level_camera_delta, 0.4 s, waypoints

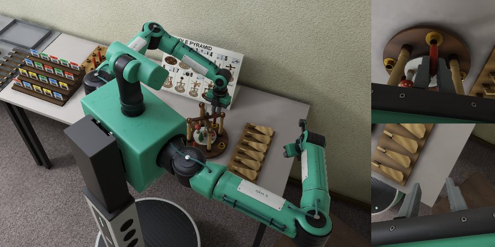R 423 1259 879, -9 91 40, 98 0 22, 40. L 135 1371 1190, -11 98 -18, 86 0 -51, 12. Base. Camera 1473, -1 77 64, 100 1 0

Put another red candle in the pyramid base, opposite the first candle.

R500500500500500500500 L499516501500500500488 B500500500
